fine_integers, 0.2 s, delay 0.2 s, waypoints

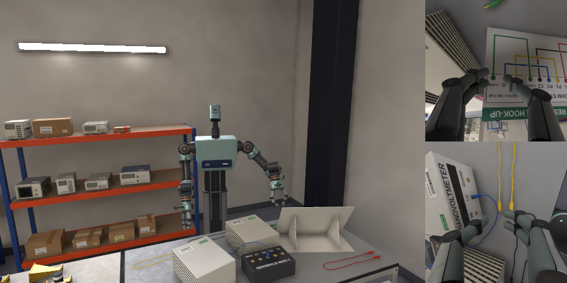R 562 -216 145, 43 1 -90, -85 -34 -41, 24, tips 0 -21 145, 12 20 146, -12 20 146. L 490 374 228, 40 8 -91, -1 100 8, 24, tips 0 21 145, 12 -20 147, -12 -20 147. Base. Camera 1964 -145 939, -98 7 -19, 7 100 -2
56171,-21552,14485,-23225,16228,-5076,2420,0,-2135,14540,1152,1985,14647,-1151,2005,14631,48988,37431,22808,91,27224,1120,2375,0,2098,14541,1151,-1982,14663,-1151,-1991,14669,0,0,0

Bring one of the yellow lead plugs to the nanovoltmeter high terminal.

56234,-21999,14400,-23214,16208,-5069,2522,0,-2114,14487,1152,1980,14637,-1151,2062,14628,49096,37093,22894,96,27232,1202,2365,0,2184,14509,1151,-2071,14631,-1152,-2055,14683,-118,921,269
